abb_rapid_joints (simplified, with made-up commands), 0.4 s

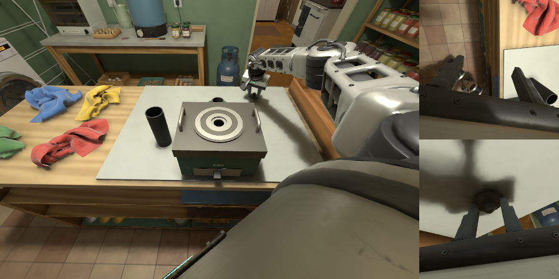R joints 80 54 -104 42 -98 59 61, 535 -602 38, 16 -34 -93, 91 42 0, 36. L joints 118 61 -95 119 -81 93 98, 407 241 289, 26 0 -97, 62 -77 16, 81. Torso joints 403. Base. Head -34 50. Camera 104 -43 471, 53 -36 -77, -56 -83 0
T_ROB_R: MoveAbsJ [80.3,53.7,-103.5,42.1,-97.9,59.0,60.8], v10, fine, tool0;
T_ROB_R: g_MoveTo 36.4;
T_ROB_L: MoveAbsJ [117.8,61.2,-94.6,118.7,-81.2,93.0,97.6], v10, fine, tool0;
T_ROB_L: g_MoveTo 81.0;
Set_torso [402.5];
Set_base [0.0,0.0,0.0];
Set_head [-33.9,49.9];

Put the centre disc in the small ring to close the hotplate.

T_ROB_R: MoveAbsJ [80.3,54.0,-103.6,42.6,-98.2,58.7,61.2], v10, fine, tool0;
T_ROB_R: g_MoveTo 0.4;
Set_head [-33.8,49.9];
